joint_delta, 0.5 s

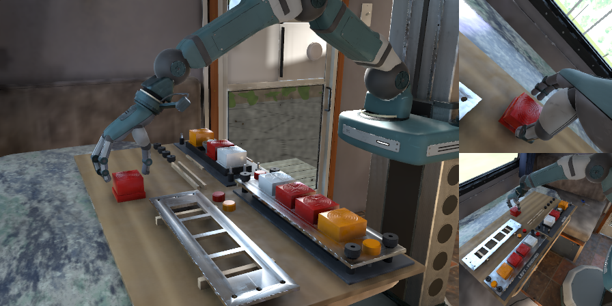R joints -1 49 70 24 1, 782 27 383, 0 1 -100, 100 1 0, 64, tips 15 7 124, 24 86 125, 7 86 125. Torso joints 488. Base. Camera 941 862 681, -41 -86 -30, -90 43 0

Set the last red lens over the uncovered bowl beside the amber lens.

R500510503487504499t500500500i500500500m500500500 B500500500
